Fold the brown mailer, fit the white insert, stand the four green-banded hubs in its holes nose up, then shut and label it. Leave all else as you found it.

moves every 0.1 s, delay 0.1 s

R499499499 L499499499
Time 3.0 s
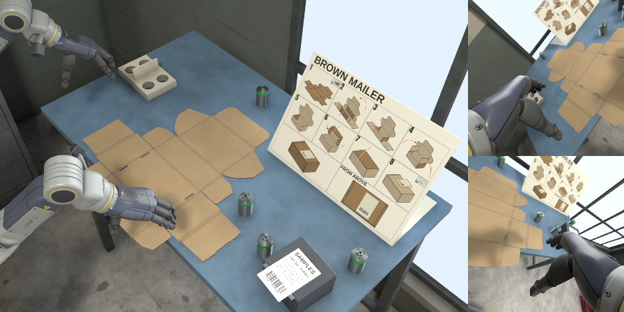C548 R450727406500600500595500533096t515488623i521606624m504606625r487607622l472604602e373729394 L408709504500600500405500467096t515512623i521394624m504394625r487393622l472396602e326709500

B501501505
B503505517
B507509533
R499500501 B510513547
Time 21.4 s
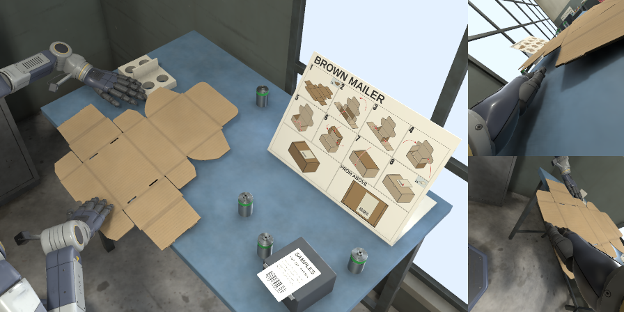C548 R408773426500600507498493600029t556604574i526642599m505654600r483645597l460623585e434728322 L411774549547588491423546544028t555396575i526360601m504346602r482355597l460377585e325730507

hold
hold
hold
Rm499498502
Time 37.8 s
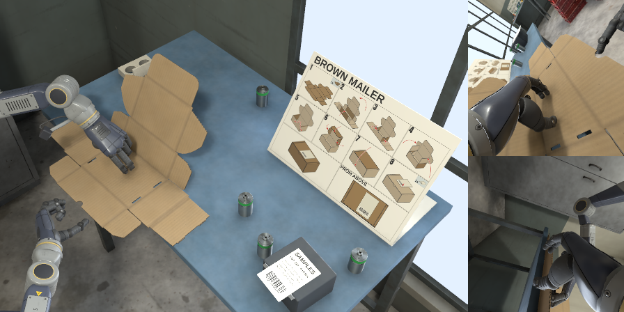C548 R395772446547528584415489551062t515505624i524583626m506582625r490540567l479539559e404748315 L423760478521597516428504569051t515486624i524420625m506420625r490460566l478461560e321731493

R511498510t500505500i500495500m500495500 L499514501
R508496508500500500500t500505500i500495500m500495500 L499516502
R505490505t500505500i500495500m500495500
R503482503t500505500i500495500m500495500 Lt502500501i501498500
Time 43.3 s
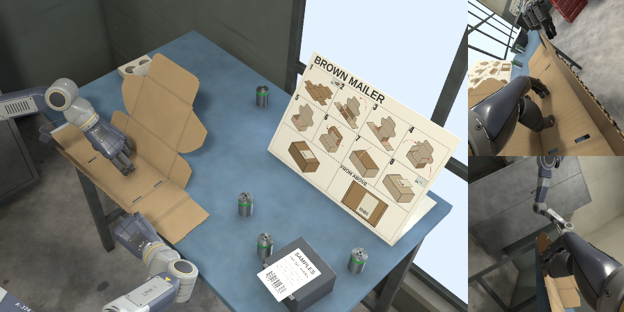C548 R437759424472566570430436532000t515542623i524550626m506549625r490541560l478541555e441701329 L423761477522596516428505569047t512482623i523421624m506420625r490459564l478461558e321731493

R494503513499499501500
R498499512
R506496513499501501500
R512493518497501501500
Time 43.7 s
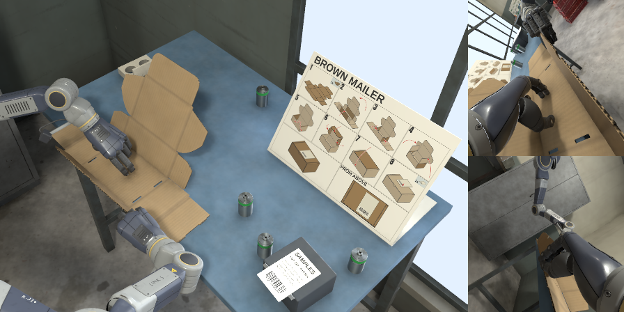C548 R436759429469566568430435531000t515542623i524550626m506549625r490541560l478541555e443702333 L423761477522596516428505569047t512482623i523420625m506420625r490459564l478461558e321731493

R515490525495501501500
R512491531492501502500
R506493533489500502500
R500496534488499501500e505485539
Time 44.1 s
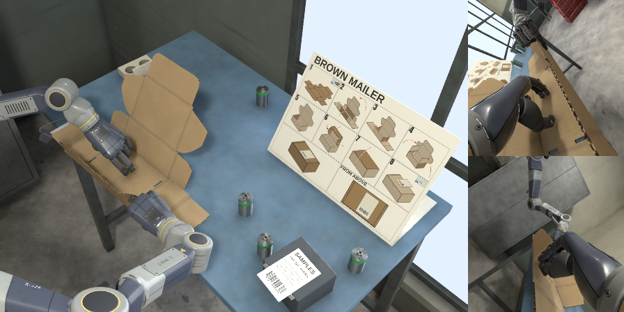C548 R441756440468572562433437538000t515542623i524550626m506549625r490541560l478541555e445699346 L423761477522596516428505569047t512482623i523420624m506420625r490459564l478461558e321731493

R495499534490499500500
R486502528493497500500
R478504519495494500500
R477505510497493500500
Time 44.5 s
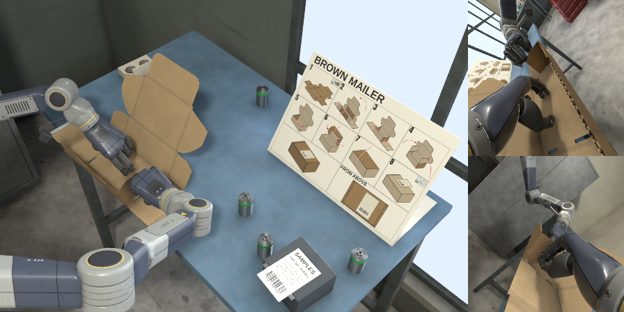C548 R436756453464579549430442543000t515541623i524549625m506549625r490541560l478541555e446695359 L423761477522596516428505569047t512482623i523420625m506420625r490459564l478461558e321731493

R481504503498494501500
R489503500
hold
R505499500501502500500
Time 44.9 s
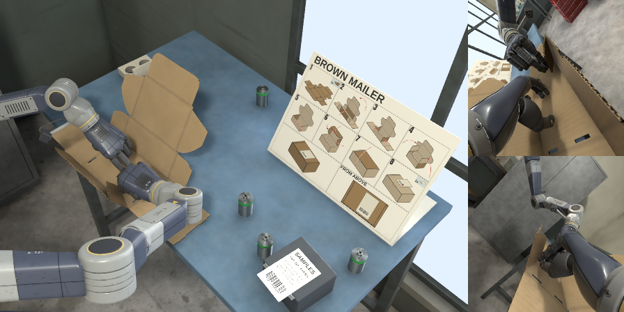C548 R430757453461580545429442540000t515541623i524549625m506549625r490541560l478541555e446696361 L423761477522596516428505569046t512482623i523420625m506420625r490459564l478461558e321732493

R513498500501504499500
R521497494502506499500
R525496487504507499500
R521498477505506500500
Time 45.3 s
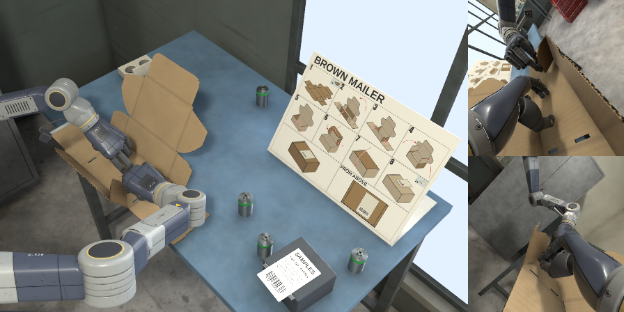C548 R437756451465579550431442543000t515541623i524549625m506549625r490541560l478541555e446696356 L423761477522596516428505569046t512481623i523420625m506420625r490459564l478461558e321732493

R514499470506503501500e499503470
R510500472504501501500e499501478
R509500481e499500488
R513500493497504504500e500499498
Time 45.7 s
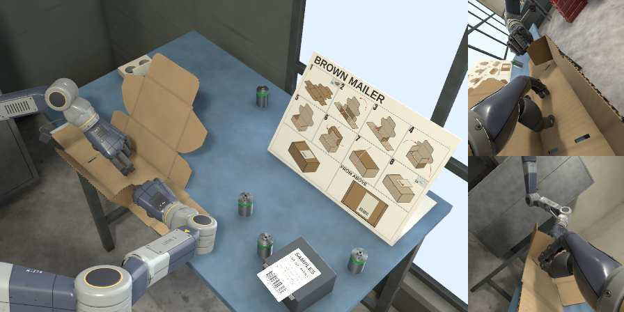C548 R443755440467575557433438542000t515541623i524549625m506549625r490541560l478541555e446697346 L423761477522596516428505569046t512482623i523420625m506420625r490459564l478461558e321731493

R519500502493510508500e501502503
R527500508488516513500e501502506
R535500512484522518500e501499509
R542501518482524519500
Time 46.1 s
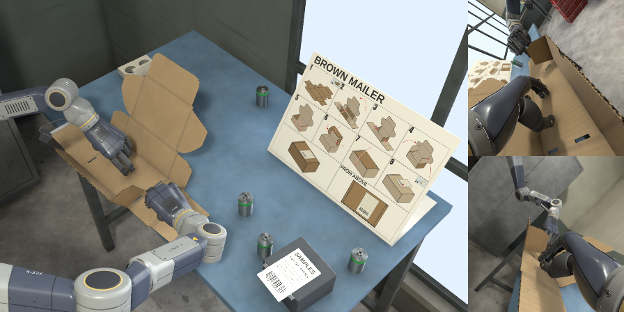C548 R454755441465577553453436561000t515541623i524549625m506549625r490541560l478541555e446697348 L423761477522596516428505569046t512482623i523420625m506420625r490459564l478461558e321731493

R546501525481524519500
R542504534483523518500
R535508542485521516500
R522510542487517513500
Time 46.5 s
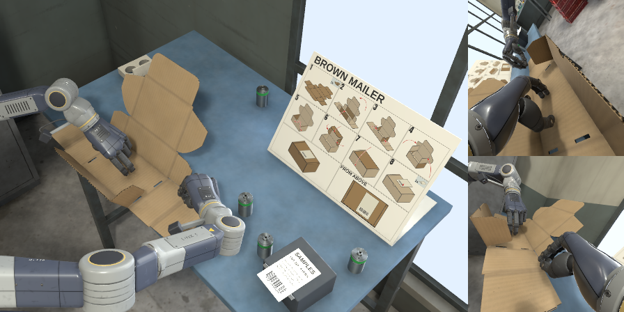C548 R472757452459579545496449586000t515541623i524549625m506549625r490541560l478541555e445700365 L423761477522596516428505569047t512482623i523420625m506420625r490459564l478461558e321731493

R505509535490513509500
R494507525494508505500
R489504516
R489501506500500500500
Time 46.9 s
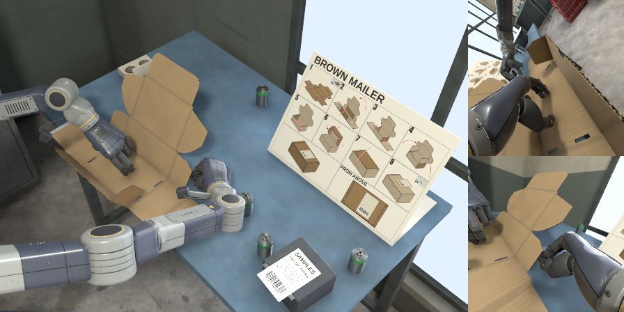C548 R474760465456579542516461591000t515541623i524549625m506549625r490541560l478541555e443701373 L423761477522596516428505569046t512481623i523420625m506420625r490459564l478461558e321731493

R491496496500498500500
R493494493500497500500
hold
hold
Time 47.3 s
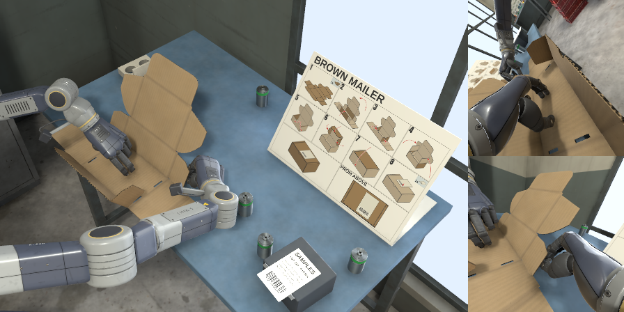C548 R470758464455579541513461591000t515541623i524550625m506549625r490541560l478541555e444698370 L423761477522596516428505569046t512482623i523420625m506420625r490459564l478461558e321731493

hold
R490493492501496499500
R479487485503492497500m500499499
R473489486505492495500
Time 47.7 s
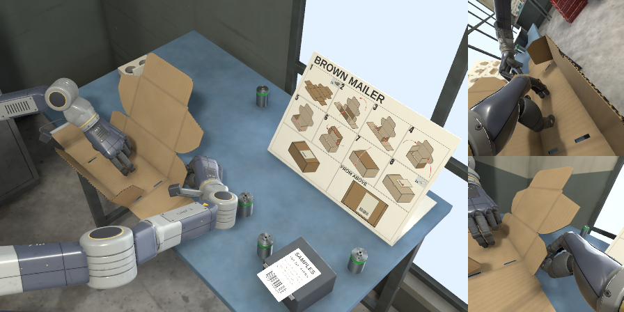C548 R467756462454579540509460591000t515541623i524549625m506549625r490541560l478541555e445695364 L423761477522596516428505569046t512481623i524420625m506420625r490459564l478461558e321731493

R470494493507493493500
R472499500508494489500m500499500
R475502506508495486500
R476503509507496486500
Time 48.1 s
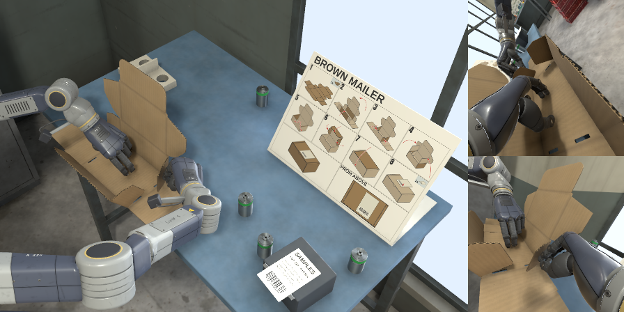C548 R455754459462581544494450586000t515541623i524549625m506549625r490541560l478541555e446693355 L423761477522596516428505569046t512482623i524420625m506420625r490459564l478461558e321731493

R477503511506497486500
R481504515506497487500
R485505519505497489500
R492505520503497494500
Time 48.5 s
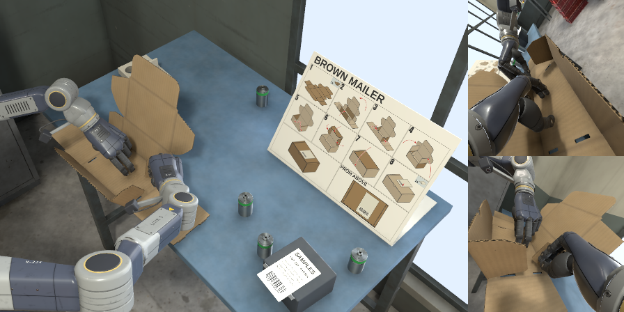C548 R447755465476583551479444580000t515541623i524549625m506548625r490541560l478541555e446695355 L423761477522596516428505569047t512482623i523420625m506420625r490459564l478461558e321731493

R498505517501497498500
R500503510m500501500
R500501502
R500498493499502501500
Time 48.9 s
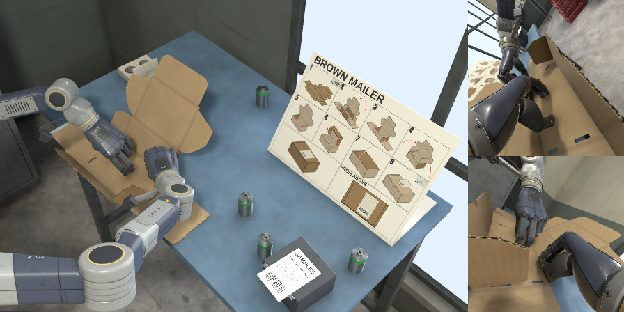C548 R446757471478583552474444579000t515541623i524549625m506549624r490541560l478541555e446697359 L423761477522596516428505569046t512482623i523420625m506420625r490459564l478461558e321731493

R502496486499503502500
R508496482498503505500
R514496482496503510500
R520498486493503514500
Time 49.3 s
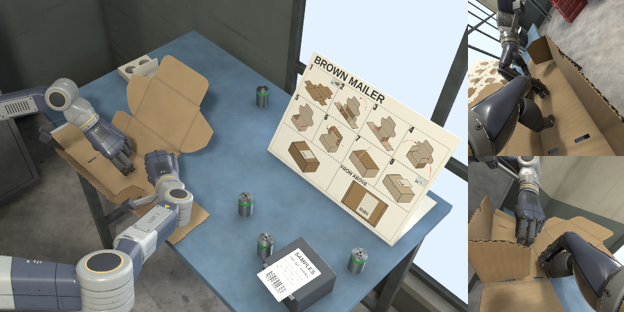C548 R448755464475583551480445581000t515541623i524549625m506549625r490541560l478541555e446694353 L423761477522596516428505569046t512482623i523420625m506420625r490459564l478461558e321731493

R523499489492503515500m500499500
R523498491493503515500
R522497491494502513500
R519498491496501508500
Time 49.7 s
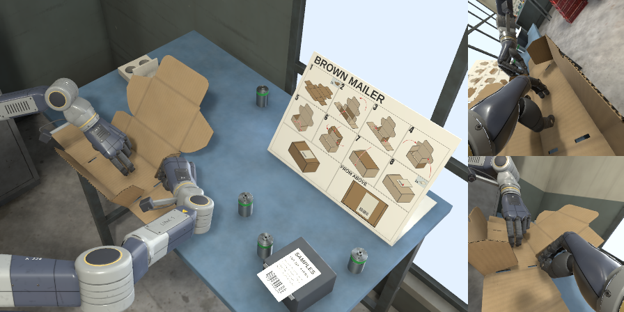C548 R457754459459580544496451587000t515541623i524549625m506549625r490541560l478541555e446693357 L423761477522596516428505569046t512481623i523420625m506420625r490459564l478461558e321731493

R515499492498501504500
R508500496
hold
R500501501
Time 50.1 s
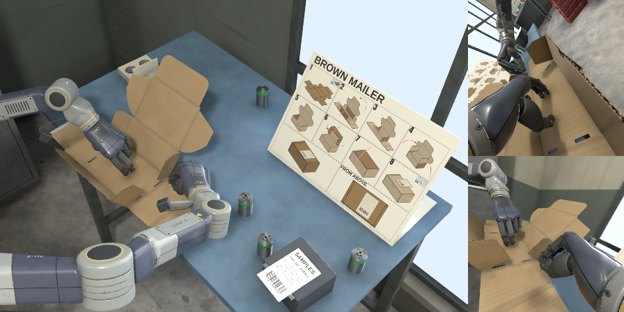C548 R462753456455579542500453588000t515541623i524549625m506549625r490541560l478541555e446694358 L423761477522596516428505569046t512482623i523420625m506420625r490459564l478461558e321731493

hold
R500500500
R500494500500500499500
R502488501499498496500
R509490499498494488500
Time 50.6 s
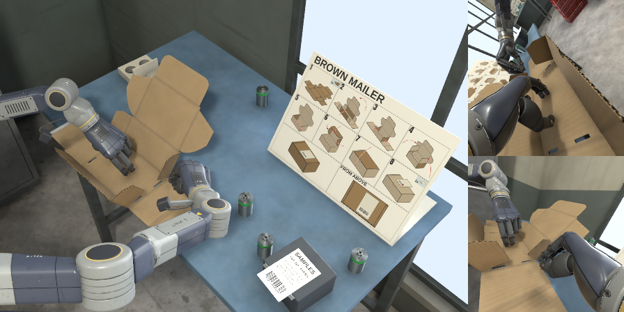C548 R463751455456580541498453588000t515541623i524549625m506549625r490541560l478541555e446692357 L423761477522596516428505569046t512482623i523420625m506420625r490459564l478461558e321731493

R517498497496490479500
R524506495495486473500
R527512494495485470500
R523517494495486472500e498500512
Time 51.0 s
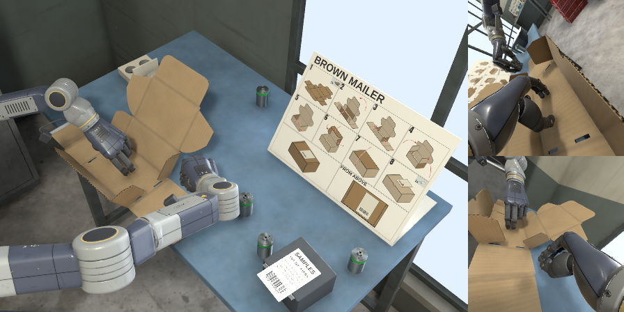C548 R473753453483594530465466587000t515541623i524549625m506549625r490541560l478541555e445688364 L423761477522596516428505569046t512482623i523420625m506420625r490459564l478461558e321731493

R517519496496489478500 L498514503
R509518498497494487500 L499508501500500501500
R503515499 L499502499500500500500
R498511500 L499501499
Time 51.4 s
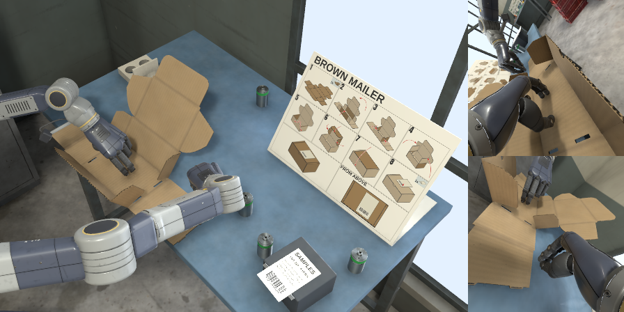C548 R479762451501597524450480584000t515542623i524549625m506549625r490541560l478541555e445690366 L423761477522596516428505569047t512483624i524421625m506420625r490459564l478461558e321731493

R496506498
R494504496t500509498i498495498m500496498
R494504495500500500500t503523489i496488494m499488493
R494504494t506535479i494481490m498482488r500500499l501500499 L498502500500501500500
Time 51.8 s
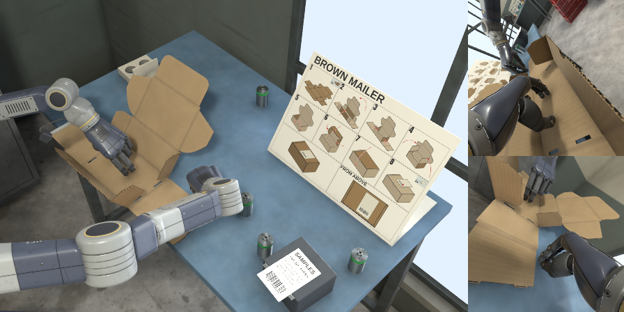C548 R478762450502597525450479584000t514545622i523549625m507550625r490541560l478541555e445689364 L423761477522596516428505570048t512483624i524420625m506420625r490459564l478461558e321731493

R494504494500502500500t507536478i494481489m498481487r500501497l501501498 L498502500500502500500
R495503493500503500500t506534479 L499502500500503500500
R495504492499503501500i494482490r500501497l500501498 L499502500500504500500
R495503492499504501500i494483491r500501498l500500498 L499502501500504500500
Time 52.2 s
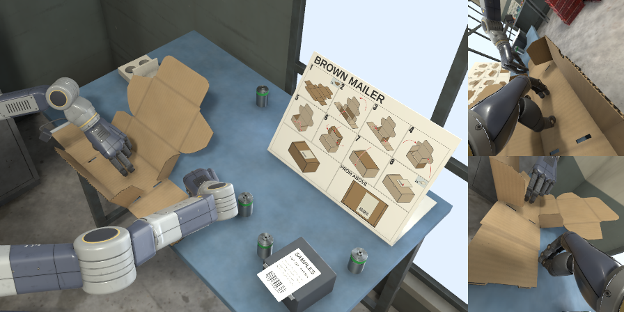C548 R476762448503597525454479586000t514548622i524547624m506549624r490542557l478542552e446687360 L423760477523596515432505573049t513484624i524420625m506420625r490459564l478461558e321731493

R494503492500504500500r500501498 L499502501499503499500
R495503494l500500499 L499502501500502499500t501503500r500500502l501500502
R497503496499501501500 L499503501500501500500
Rt505526485i495486493m499485491r500501498l500501498 L499506502t502503501
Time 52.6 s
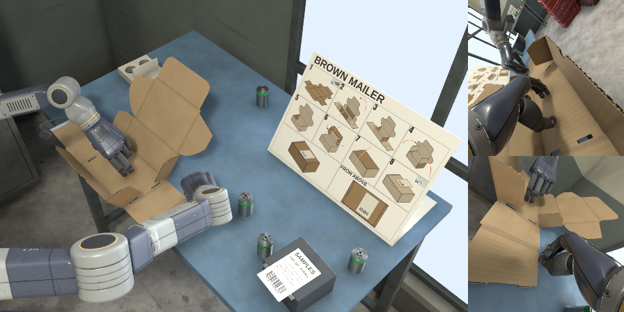C548 R475762446504597525456479588000t515548622i524548625m506549624r490543556l478542551e446685357 L423760477523596514434505575050t514485624i524420625m506420625r490459566l479461560e322731492

Rt503518490i497490495m499489494 Lt502503501
R499500500500500500500t502510494i498494497m499493496r500501498l500501498 L500500500
Rt500502498i499499500m498497499r499501498l500501498 L500500500t502504501
Rt499496500i499502501m497501500r499501499l500501500
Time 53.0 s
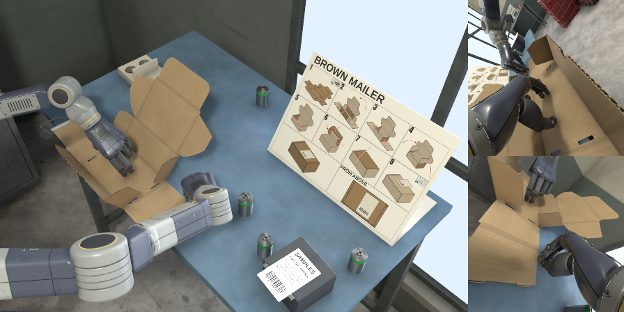C548 R475762446503597524456479588000t515546621i525548625m505549625r490544554l478543549e446685357 L423760477523596514434505575051t515487625i524420625m506420625r490459566l479461560e322730493

Rm500501501r500499502l501499502 Lt501503500
Rr500498504l501498504
Rr500498505l501498504
R498500499t502509496i499497498m500495497r500499504l501498504 L497502501
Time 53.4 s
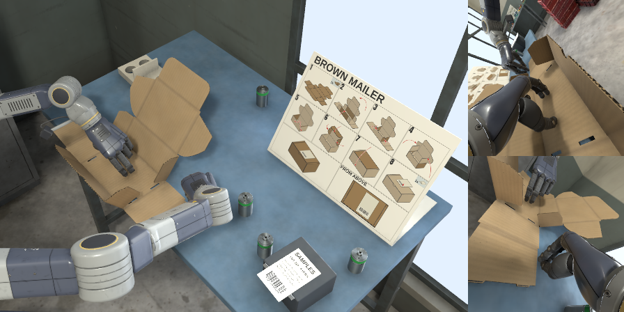C548 R475762446503597524457479588000t514542622i524548625m505550626r490542557l478541552e446685356 L423760477523596514434505575052t515487624i524420625m506420625r490459566l479461560e322731492

R497501498t504524488i496489494m499488492l501499502 L496505502
R498501499t506535479i494484491m499482488r500500499l501500500 L496510504
R501499502t506534480r500501498l500501498 L497516506
R503489504r500501497 L497518506
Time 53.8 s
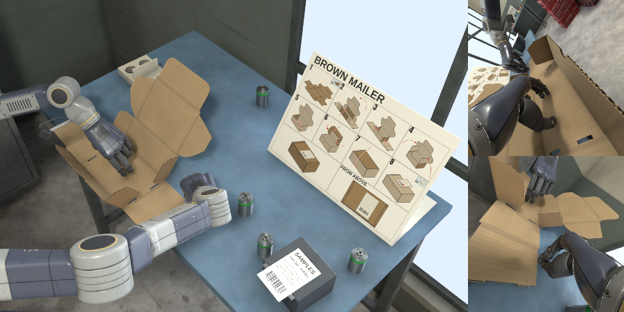C548 R475762445503597525457479588000t515547621i524546624m507549625r490542558l479541553e446685357 L422761477524596515434505575049t514484624i524420625m506420625r490459566l479461560e321731492

R503477504i495484491l500501498 L498518505t503506501
R502479504t506532481i495483491m498482488
R501491503 L499518505499501500500t504508502i500500501
Rt505527484i497485492m498484490r500501498l500501499
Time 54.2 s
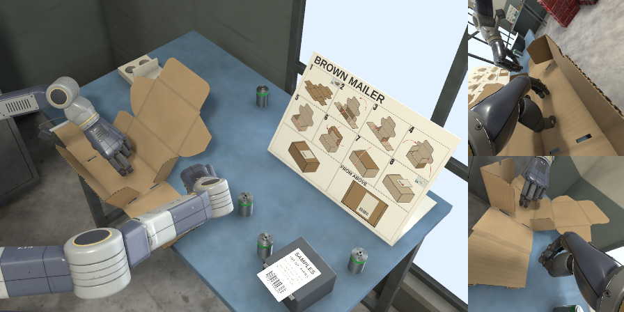C548 R476754446503597525457479588000t514548621i522548625m506549625r490543557l478542551e445681357 L422761477524596515434505575049t514484624i524420625m506420625r490459566l479461560e321731492

R501500501t504519489i498489495m498488493l500501498 Lt504509502
Rt502511493i500493497m498492496r500501498
Rt500503497i500498499m496496498r500501498l500501498 Lt504510501
R499499501501500500500t499499499i499501501m497499500 Lt505511501
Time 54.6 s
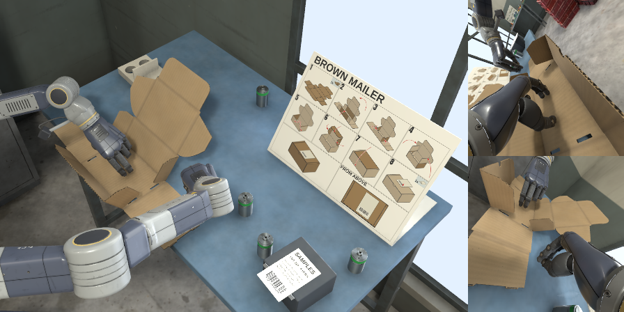C548 R476754446503597525457479588000t514547620i525548624m503549625r490544554l478543549e445681357 L422760477524596515434504575049t514484624i524420626m506420625r490459566l479461560e322731492

R497495497503500499500t500487502i502511504m501511503r500499502l501498502 Li500499500
R493493488508501498500t499469503i502528504m500527504r500498507l502497507 Lt505512501
R485498471517501497500t499461502i501533502m499538502r500497509l501497508
R478504454524501495500m501526499 Lt505513500
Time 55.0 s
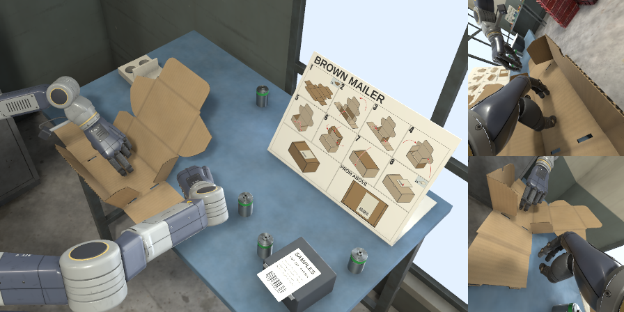C548 R472752440507592538457469584038t514521624i527572629m504575629r490541560l479540555e445682342 L423760477524596516434504575049t515484624i524420626m506420625r490459566l479461560e322731492

R473508443526501494500t501486500i498516498 Li500499500
R469514441525501494500i498506498m502502498r500500502l500500502 Lt505513500i500498500
R467524446524501495500r500500502
R468534456525501495500i499500499r500500502l500500502e445568457 Lt506513501
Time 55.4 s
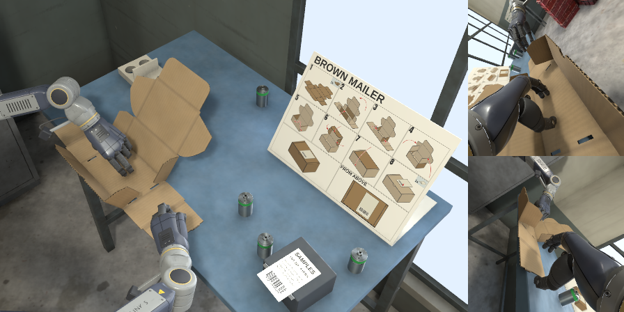C548 R460757416516570570454443568065t515507624i525586626m506586626r490541564l478540558e427707306 L423760477524596515434504575050t514485624i523421625m506420625r490459566l479461560e322731492

R474547474526501494500t500501500r500500502e452573487 Li500497500
R483552493526501494500e465574515
R497543511522500496500t500501501i499499499m501499499 Lt506514501
R508529521516499497500l501499501
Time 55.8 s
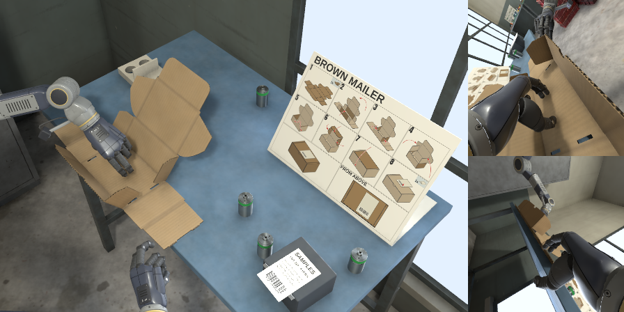C548 R453774411523536590449425543064t515507624i524586626m506586626r490541566l478540559e411736308 L423760477524596516434504575051t514485624i523419625m506420625r490459566l479461560e322731492

R511515519507499499500 Lt507515501
R509502513502500500500
R506491508502501498500 Li500501500
R503483506503501495500m499500500 Lt507516500
